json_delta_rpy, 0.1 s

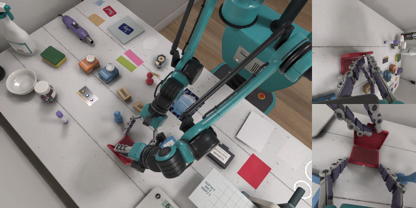R 732 -108 17, 71 -1 -71, -1 -100 0, 94. L 800 -100 85, 19 -64 -75, 22 -71 67, 19. Camera 888 120 916, -32 -28 -90, -70 72 3

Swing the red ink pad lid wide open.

{"right": {"grip": 0.77}, "left": {"position": {"x": 7.2, "y": 0.0, "z": -7.3}, "rotation": {"roll": -1.5, "pitch": -0.4, "yaw": 2.7}}}
